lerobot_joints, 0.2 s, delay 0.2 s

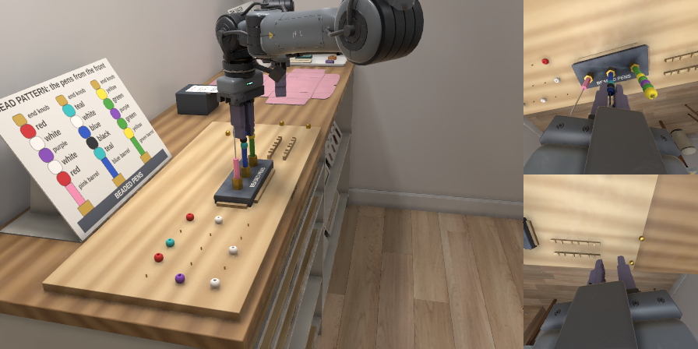R joints -2 48 -27 101 -70 -46 89, 300 -333 149, 0 0 -100, 22 -98 0, 26. L joints -1 0 -45 89 13 -88 4, 325 -15 147, 0 0 -100, -46 -89 0, 15. Torso joints 746. Base. Camera 65 935 502, 21 -88 -42, -98 -21 -4
{"right_j1.pos": -1.6, "right_j2.pos": 48.3, "right_j3.pos": -27.0, "right_j4.pos": 100.6, "right_j5.pos": -70.0, "right_j6.pos": -46.3, "right_j7.pos": 89.4, "right_grip.pos": 27, "left_j1.pos": -0.6, "left_j2.pos": 0.0, "left_j3.pos": -44.8, "left_j4.pos": 88.5, "left_j5.pos": 13.1, "left_j6.pos": -88.1, "left_j7.pos": 4.1, "left_grip.pos": 16, "t1.pos": 745.6, "forward.pos": 0.0, "left.pos": 0.0, "turn_left.pos": 0.0}

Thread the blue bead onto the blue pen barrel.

{"right_j1.pos": -1.6, "right_j2.pos": 48.3, "right_j3.pos": -27.0, "right_j4.pos": 100.6, "right_j5.pos": -70.0, "right_j6.pos": -46.3, "right_j7.pos": 89.4, "right_grip.pos": 27, "left_j1.pos": -0.7, "left_j2.pos": 0.1, "left_j3.pos": -44.8, "left_j4.pos": 88.5, "left_j5.pos": 13.1, "left_j6.pos": -88.0, "left_j7.pos": 4.1, "left_grip.pos": 29, "t1.pos": 745.6, "forward.pos": -0.1, "left.pos": 0.0, "turn_left.pos": 0.0}
